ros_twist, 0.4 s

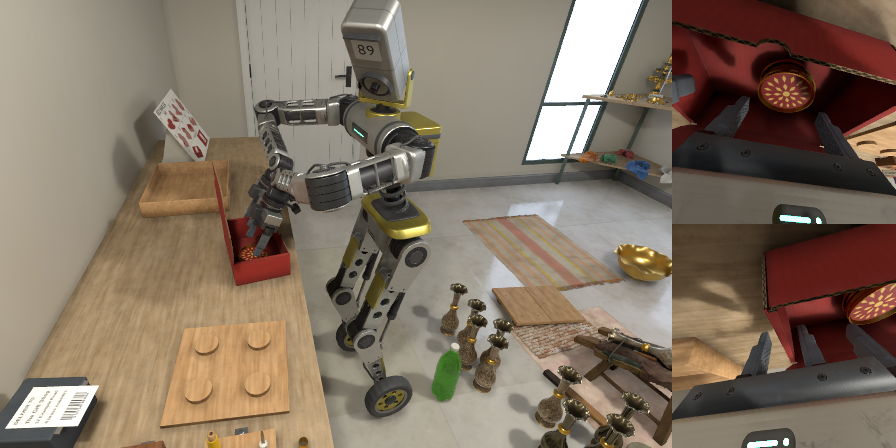R 450 -66 66, 54 2 -84, -5 100 -1, 38. L 457 75 71, 47 2 -88, -4 100 0, 93. Base. Camera 556 1011 706, -30 -80 -53, -94 33 3

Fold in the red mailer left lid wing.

right_twist: {linear: {x: 0.020, y: -0.017, z: 0.176}, angular: {x: 0.47, y: 0.47, z: -0.49}}
right_gripper: {position: 0.038}
left_twist: {linear: {x: -0.012, y: 0.129, z: 0.165}, angular: {x: -0.39, y: 0.22, z: 0.39}}
left_gripper: {position: 0.078}
cmd_vel: {linear: {x: 0.000, y: 0.000}, angular: {z: 0.000}}
